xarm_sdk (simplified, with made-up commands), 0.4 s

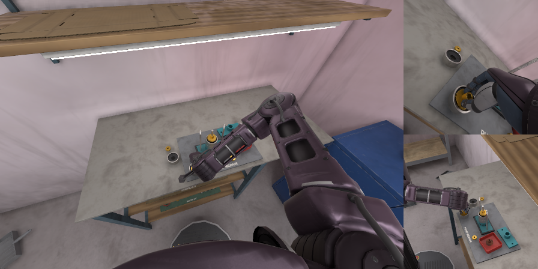R 393 -13 953, -1 0 -100, 98 18 -1, 12, tips 12 25 105, 20 48 106, 6 50 106, -8 34 55, -18 33 50. Base. Head -7 52. Camera 126 -11 1522, 62 -7 -78, -12 -99 0
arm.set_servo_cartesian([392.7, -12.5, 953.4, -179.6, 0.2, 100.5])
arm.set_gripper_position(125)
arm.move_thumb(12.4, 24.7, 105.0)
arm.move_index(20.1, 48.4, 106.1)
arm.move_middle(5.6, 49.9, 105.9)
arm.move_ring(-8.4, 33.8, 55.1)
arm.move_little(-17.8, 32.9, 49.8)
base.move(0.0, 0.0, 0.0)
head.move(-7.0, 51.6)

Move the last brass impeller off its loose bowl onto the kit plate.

arm.set_servo_cartesian([392.5, -12.2, 956.1, -179.6, 0.2, 100.5])
arm.set_gripper_position(0)
arm.move_thumb(13.8, 39.3, 100.7)
arm.move_index(19.2, 42.1, 102.6)
arm.move_middle(4.8, 44.9, 102.9)
arm.move_ring(-8.4, 33.8, 52.1)
arm.move_little(-17.3, 32.9, 47.3)
